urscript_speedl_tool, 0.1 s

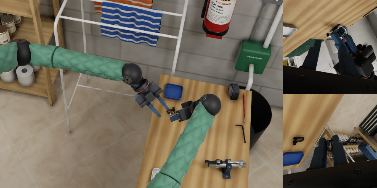R 233 1475 977, -54 81 22, -76 -36 -55, 12. L 177 1437 985, 66 64 -40, 75 -48 46, 34. Camera 1619, 5 80 60, 100 -6 0

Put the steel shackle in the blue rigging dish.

speedl(in_tool([-0.002, 0.004, -0.005, 0.09, -0.17, 0.49]), a=5) # right
rq_move(255) # right
speedl(in_tool([0.002, 0.001, 0.005, 0.02, 0.01, -2.00]), a=5) # left
rq_move(176) # left
